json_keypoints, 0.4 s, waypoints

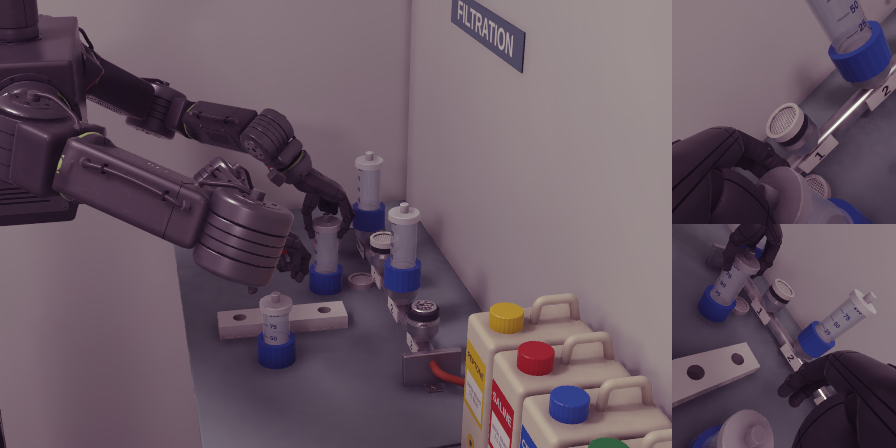R 388 -62 140, 0 0 -100, 92 38 0, 64, tips 12 1 105, 20 78 106, 6 77 105, -8 34 55, -18 33 49. L 510 155 113, 0 0 -100, -100 6 0, 35, tips 13 -14 104, 21 -61 105, 6 -62 105, -8 -35 48, -18 -34 44. Base. Camera 203 -1435 846, 18 90 -41, 98 -20 0
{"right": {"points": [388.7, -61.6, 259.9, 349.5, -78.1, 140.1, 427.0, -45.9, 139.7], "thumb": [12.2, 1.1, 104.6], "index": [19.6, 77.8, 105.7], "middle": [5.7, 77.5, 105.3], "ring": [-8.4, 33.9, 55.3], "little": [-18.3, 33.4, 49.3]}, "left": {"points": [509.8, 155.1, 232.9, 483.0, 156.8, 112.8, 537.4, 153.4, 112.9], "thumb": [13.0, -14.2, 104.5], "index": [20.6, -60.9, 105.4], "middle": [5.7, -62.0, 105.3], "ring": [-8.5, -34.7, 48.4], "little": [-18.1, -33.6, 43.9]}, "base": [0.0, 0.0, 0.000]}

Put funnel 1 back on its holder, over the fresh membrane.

{"right": {"points": [389.6, -61.2, 259.9, 349.4, -78.7, 140.6, 426.8, -45.9, 139.3], "index": [19.6, 78.0, 105.7], "middle": [5.6, 78.2, 105.3], "ring": [-8.5, 33.9, 54.4], "little": [-18.1, 33.4, 49.3]}, "left": {"points": [524.4, 127.0, 317.7, 505.0, 129.8, 197.7, 544.7, 123.9, 197.8], "thumb": [14.9, -36.2, 99.4], "index": [19.0, -49.9, 103.1], "middle": [5.4, -50.7, 102.1], "ring": [-8.5, -35.0, 48.0], "little": [-18.1, -34.7, 42.9]}, "base": [0.0, 0.2, 0.000]}
